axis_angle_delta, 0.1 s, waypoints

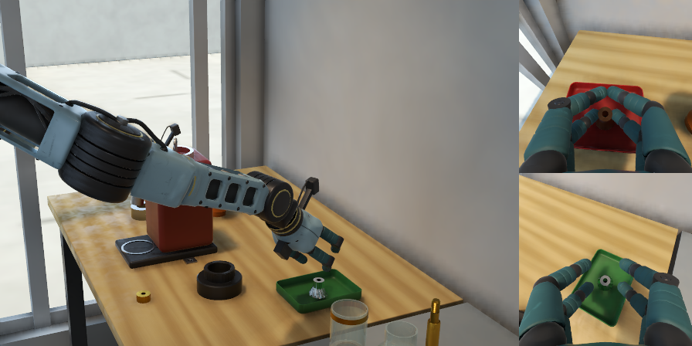R 650 -338 89, 68 23 -70, 32 -95 0, 35, tips 19 -26 131, 19 26 131, -19 25 131, -19 -25 131. L 723 254 43, 81 -1 -59, -1 -100 0, 0, tips 19 9 128, 19 -5 127, -19 -16 131, -19 15 131. Base. Camera -90 -1253 642, 53 78 -33, 83 -56 1

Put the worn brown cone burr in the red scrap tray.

right position: 0.0 0.0 -1.0; rotation: -0.51 -0.09 0.85 0.9; gripper: 3.5; thumb: 0.0 -0.1 0.0; index: 0.0 -0.1 0.0; middle: 0.0 -0.2 -0.1; ring: 0.0 0.2 -0.1
left position: 0.1 0.0 0.0; rotation: 0.05 0.02 -1.00 0.7; thumb: 0.0 -0.1 0.0; index: 0.0 0.1 -0.1; middle: 0.0 1.2 -0.5; ring: 0.0 -1.2 -0.5
base: 0.0 0.0 0.0
